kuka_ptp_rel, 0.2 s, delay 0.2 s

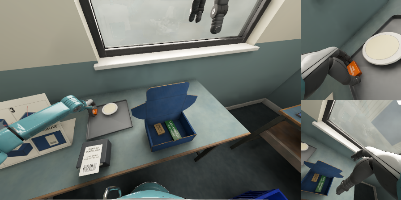R joints 143 31 -81 101 -79 102 -109, 397 -108 544, 0 0 -100, 100 0 0, 96, tips 15 -12 123, 21 106 124, 4 106 125. L joints 48 53 -58 84 35 -53 53, 562 391 20, 0 0 -100, -96 -27 0, 51, tips 15 -13 124, 21 -80 125, 4 -80 125. Torso joints 340. Base. Head 0 46. Camera 138 0 576, 69 0 -72, 0 -100 0

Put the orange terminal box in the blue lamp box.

L: GRIP(31.8)
L: SET_thumb({thumb_x 0.5, thumb_y -6.6, thumb_z -1.4})
L: SET_index({index_x 0.0, index_y 3.6, index_z -0.4})
L: SET_middle({middle_x 0.0, middle_y 0.9, middle_z 0.1})
